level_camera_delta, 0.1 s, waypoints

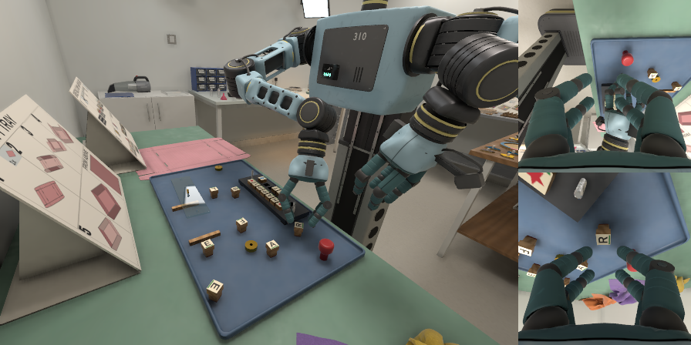R 109 306 414, -9 91 -41, 98 0 -21, 30, tips 18 -23 131, 19 23 131, -19 23 131, -19 -23 131. L 221 207 362, -18 94 29, -86 -1 -52, 31, tips 19 23 131, 19 -24 132, -19 -23 131, -19 23 131. Base. Camera 374, 2 44 90, 100 -6 0

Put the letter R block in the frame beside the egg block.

R499499500500500500499t500500500i500500500r500501499 L499500502500501500500t500500500i500500500m500501499r500499499 B500500500
